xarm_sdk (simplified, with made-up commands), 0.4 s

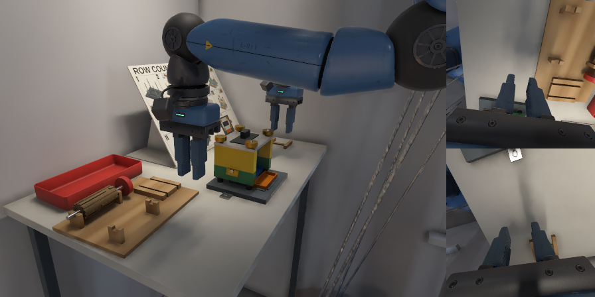R 366 -193 94, 0 0 -100, 99 -11 0, 36. L 407 222 109, 0 -2 -100, 100 -2 0, 22. Base. Camera 129 626 326, 44 -83 -34, -88 -47 2
right.set_servo_cartesian([366.3, -192.9, 94.4, -179.9, 0.0, 83.7])
right.set_gripper_position(328)
left.set_servo_cartesian([407.0, 222.0, 108.6, -179.9, 0.9, 89.0])
left.set_gripper_position(198)
base.move(0.0, 0.0, 0.0)

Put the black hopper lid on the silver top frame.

right.set_servo_cartesian([366.3, -193.2, 94.3, -179.8, 0.0, 83.7])
left.set_servo_cartesian([408.2, 226.7, 94.1, -179.9, 0.3, 89.0])
left.set_gripper_position(197)
base.move(0.1, 0.0, 0.0)
